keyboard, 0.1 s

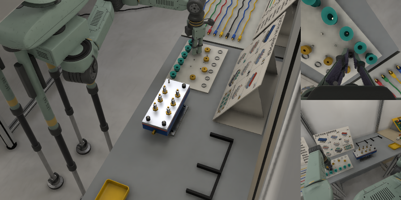R 120 1157 1304, 0 100 0, -35 0 94, 13. Base. Camera 2029, -6 75 66, 100 8 0

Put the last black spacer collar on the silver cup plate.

> r8 x6
